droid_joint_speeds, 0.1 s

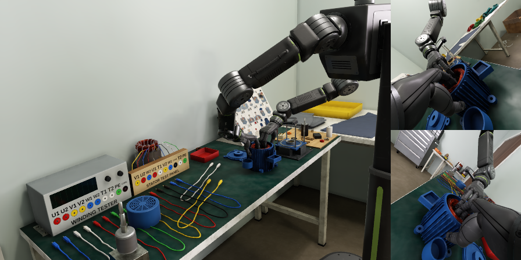R joints 37 11 -74 64 94 -40 -73, 418 101 89, -2 25 -97, -7 96 26, 28, tips 12 20 104, 20 61 105, 5 61 105, -9 36 47, -18 35 43. L joints 44 52 -91 77 142 -39 -111, 411 197 89, 2 -25 -97, -7 97 -25, 28, tips 12 -22 104, 19 -62 105, 5 -63 106, -9 -35 47, -18 -35 43. Torso joints 870. Base. Camera -596 1105 627, 82 -50 -29, -54 -84 -8

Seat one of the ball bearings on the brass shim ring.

[-0.03, -0.08, 0.03, -0.16, 0.05, -0.01, -0.13, 0.82, -0.023, -0.160, 0.065, 0.010, 0.094, 0.030, 0.002, 0.089, 0.044, 0.000, 0.000, 0.000, 0.000, 0.000, 0.000, -0.06, -0.07, 0.05, -0.13, 0.02, -0.05, -0.07, 0.83, -0.019, 0.165, 0.070, 0.007, -0.089, 0.027, 0.002, -0.091, 0.039, 0.000, 0.000, 0.000, 0.000, 0.000, 0.000, 0.000, 0.000, 0.000, 0.00]
